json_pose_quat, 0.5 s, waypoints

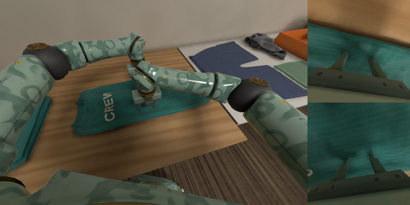R 464 85 21, 10 5 -99, 42 -91 0, 60. L 606 145 24, -7 -4 -100, 43 -90 1, 63. Base. Head 9 54. Camera 189 11 447, 58 9 -81, 15 -99 0
{"right": {"position": [0.464, 0.085, 0.021], "rotation": [0.014, -0.975, -0.217, -0.053], "gripper": 0.060}, "left": {"position": [0.606, 0.145, 0.024], "rotation": [0.012, 0.974, 0.222, -0.039], "gripper": 0.063}, "base": [0.000, 0.000, 0.000], "head": [0.150, 0.948]}

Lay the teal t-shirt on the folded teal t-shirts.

{"right": {"position": [0.464, 0.085, 0.014]}, "left": {"position": [0.605, 0.144, 0.016], "gripper": 0.060}}
